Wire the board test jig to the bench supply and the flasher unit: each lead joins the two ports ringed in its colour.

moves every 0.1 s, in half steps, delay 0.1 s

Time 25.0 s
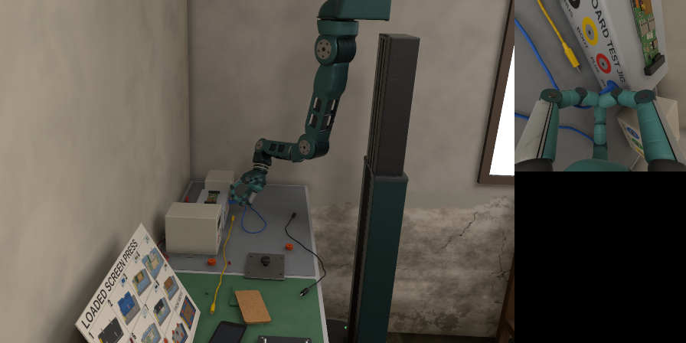C519 R485692694439579499455467583001t500490636i505503634m491505637e554623661

Rt500491501i510506503m492505500
Rt500497501i505503502m496502501
hold
Rt500501500
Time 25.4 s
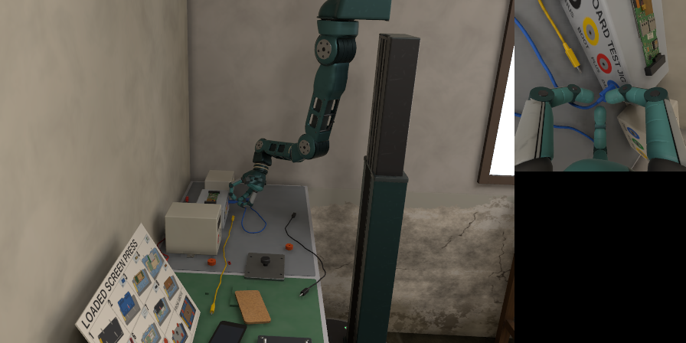C519 R486692694439579498455467583021t500481636i515509636m484509636e554623661

R500500500
R502500500
R508496500
R512492499
R518480500
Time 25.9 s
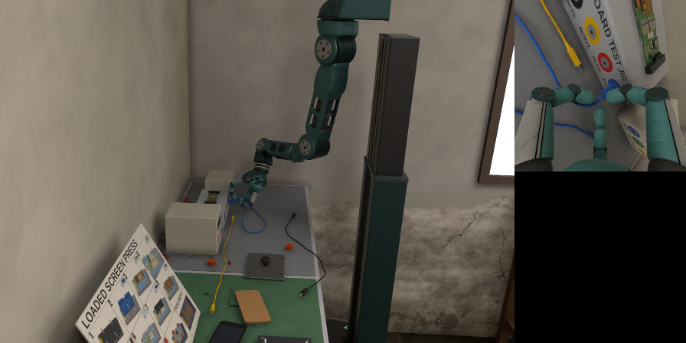C519 R487692694439579498455467583021t500482636i516509637m484509636e555623661

R522468499
R520468498
R514476499
R506486499
